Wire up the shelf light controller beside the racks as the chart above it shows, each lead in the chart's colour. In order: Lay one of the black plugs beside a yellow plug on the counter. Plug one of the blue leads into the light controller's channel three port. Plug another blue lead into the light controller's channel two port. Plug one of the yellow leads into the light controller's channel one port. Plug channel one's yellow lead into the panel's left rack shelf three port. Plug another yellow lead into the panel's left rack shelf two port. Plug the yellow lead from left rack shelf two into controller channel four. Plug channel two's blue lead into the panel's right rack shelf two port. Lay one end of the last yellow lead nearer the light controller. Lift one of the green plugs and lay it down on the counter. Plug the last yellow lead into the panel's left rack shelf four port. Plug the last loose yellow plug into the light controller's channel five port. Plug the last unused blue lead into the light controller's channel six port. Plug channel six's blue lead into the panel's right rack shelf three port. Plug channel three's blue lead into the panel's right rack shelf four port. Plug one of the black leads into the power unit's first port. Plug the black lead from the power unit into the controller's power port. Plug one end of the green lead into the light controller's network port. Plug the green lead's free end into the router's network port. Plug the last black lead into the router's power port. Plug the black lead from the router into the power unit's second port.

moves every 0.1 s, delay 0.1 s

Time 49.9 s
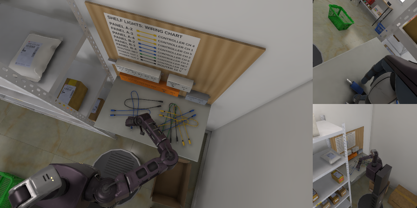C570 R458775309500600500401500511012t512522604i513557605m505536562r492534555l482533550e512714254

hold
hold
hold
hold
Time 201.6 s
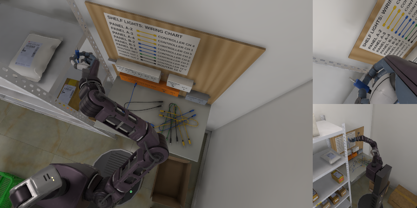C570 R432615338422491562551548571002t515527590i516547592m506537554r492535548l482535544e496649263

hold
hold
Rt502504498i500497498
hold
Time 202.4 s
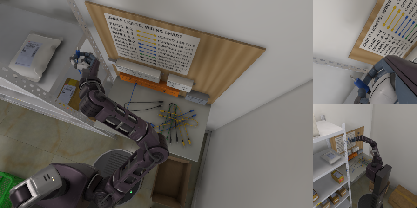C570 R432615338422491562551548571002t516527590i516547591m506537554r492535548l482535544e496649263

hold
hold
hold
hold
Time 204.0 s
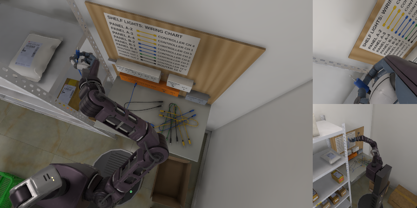C570 R432615338422491562551548571002t516527590i516547591m506537554r492535548l482535544e496649263

hold
hold
hold
hold
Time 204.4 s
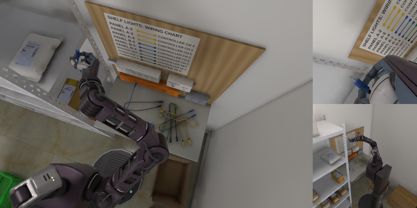C570 R432615338422491562551548571002t515527590i515547591m506537554r492535548l482535544e496649263

hold
hold
hold
hold
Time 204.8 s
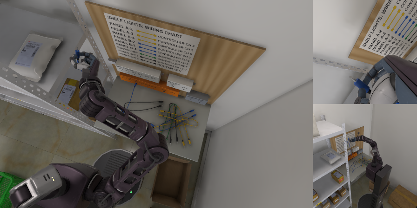C570 R432615338422491562551548571002t515527590i515547591m506537554r492535548l482535544e496649263

hold
hold
hold
hold
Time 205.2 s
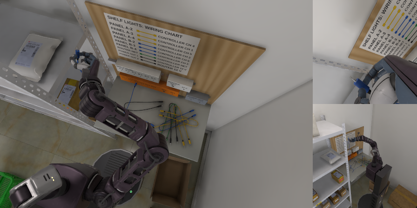C570 R432615338422491562551548571002t515527590i515547591m506537554r492535548l482535544e496649263

hold
hold
hold
hold
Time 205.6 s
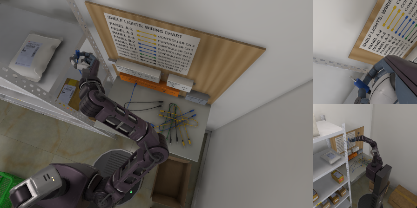C570 R432615338422491562551548571002t515527590i515547591m506537554r492535548l482535544e496649263

hold
hold
hold
hold
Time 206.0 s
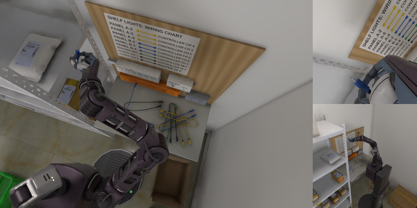C570 R432615338422491562551548571002t515527590i515547591m506537554r492535548l482535544e496649263

hold
hold
hold
hold
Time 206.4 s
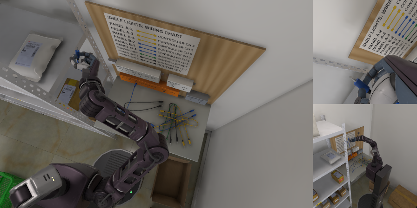C570 R432615338422491562551548571002t515527590i515547591m506537554r492535548l482535544e496649263

hold
Rt500504498
hold
hold
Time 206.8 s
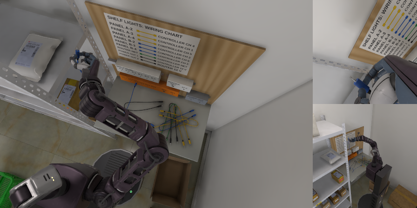C570 R432615338422491562551548571002t515527590i515547591m506537554r492535548l482535544e496649263

hold
hold
hold
hold
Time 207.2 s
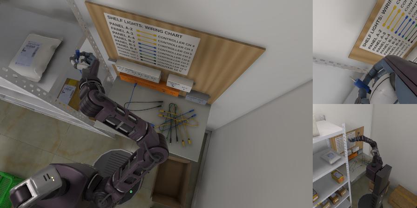C570 R432615338422491562551548571002t515527590i515547591m506537554r492535548l482535544e496649263

hold
hold
hold
hold
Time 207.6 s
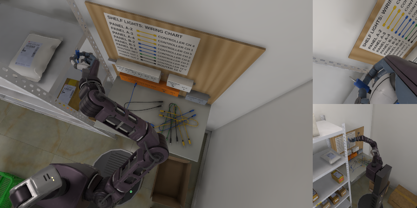C570 R432615338422491562551548571002t515527590i515547591m506537554r492535548l482535544e496649263

hold
hold
hold
hold
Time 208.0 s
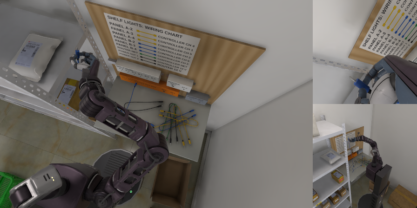C570 R432615338422491562551548571002t515527590i515547591m506537554r492535548l482535544e496649263

hold
hold
hold
hold
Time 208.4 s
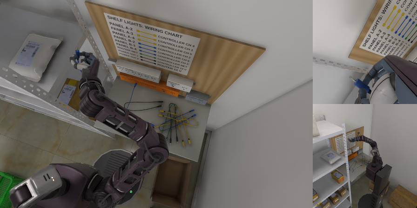C570 R432615338422491562551548571002t515527590i515547591m506537554r492535548l482535544e496649263

hold
hold
hold
hold
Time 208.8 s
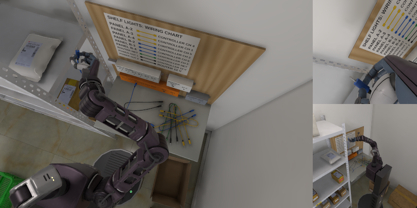C570 R432615338422491562551548571002t515527590i515547591m506537554r492535548l482535544e496649263

hold
hold
hold
hold
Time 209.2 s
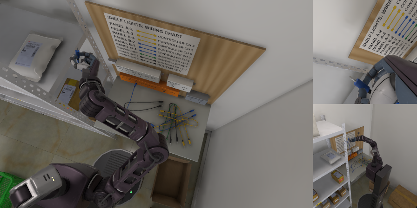C570 R432615338422491562551548571002t515527590i515547591m506537554r492535548l482535544e496649263

hold
hold
hold
hold
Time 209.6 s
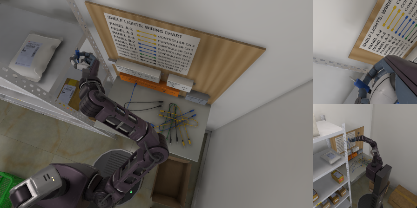C570 R432615338422491562551548571002t515527590i515547591m506537554r492535548l482535544e496649263

hold
hold
hold
hold
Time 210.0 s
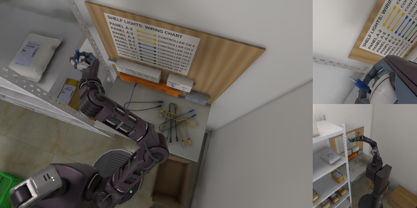C570 R432615338422491562551548571002t515527590i515547591m506537554r492535548l482535544e496649263

hold
hold
hold
hold
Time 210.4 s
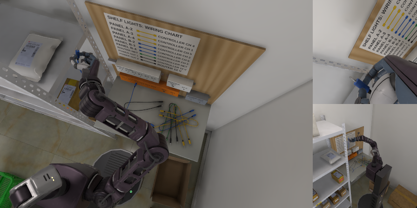C570 R432615338422491562551548571002t515527590i515547591m506537554r492535548l482535544e496649263

hold
hold
hold
hold
